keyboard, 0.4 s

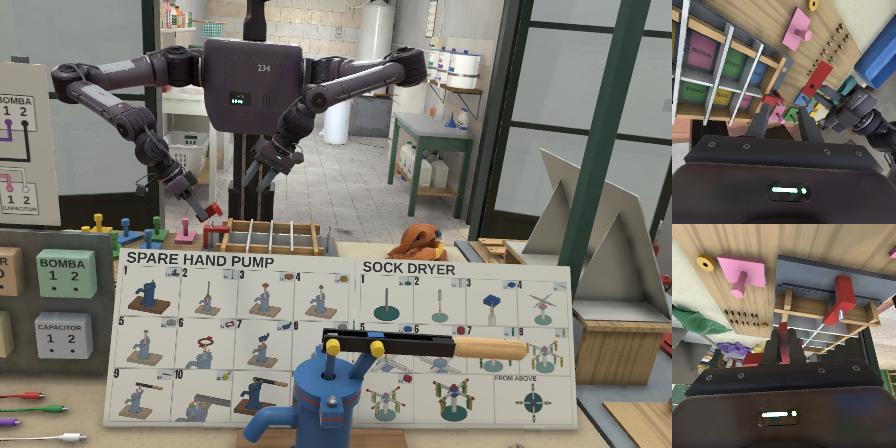R -316 499 1383, 61 79 6, -28 14 95, 11. L -190 419 1428, -54 84 -5, -73 -49 -48, 41. Base. Camera 664, 3 34 94, 100 -8 0

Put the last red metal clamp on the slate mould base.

R> d57 r18 w32 i9 e9 l5 x11 L> d15 r11 s20 k14 e17 j9
